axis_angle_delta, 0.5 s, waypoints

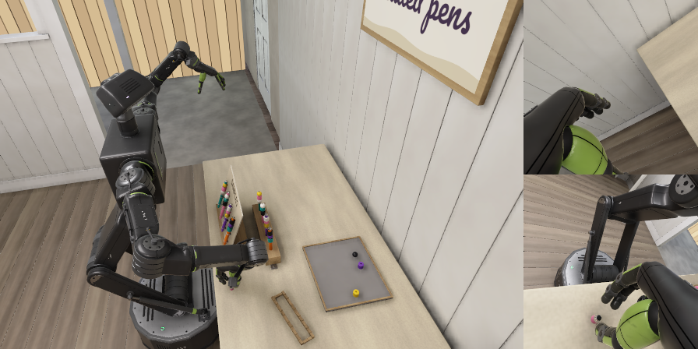R 294 -439 40, 0 0 -100, -76 65 0, 25, tips 15 27 124, 23 67 126, 6 67 125, -10 40 66, -21 39 59. L 338 431 348, 0 0 -100, -99 -10 0, 96, tips 15 12 123, 21 -106 124, 4 -106 125, -13 -107 122, -28 -104 102. Base. Camera 311 -1145 1035, 12 78 -62, 98 -19 -5

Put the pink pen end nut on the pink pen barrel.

right position: 0.1 0.0 -2.4; gripper: 2.5; thumb: 0.0 0.0 0.0; index: 0.1 0.0 -0.1; middle: 0.0 0.0 0.0; ring: 0.0 0.0 0.0; little: 0.0 0.0 0.0
left position: 0.0 0.0 0.0; thumb: 0.0 0.0 0.0
base: 0.0 0.0 0.0
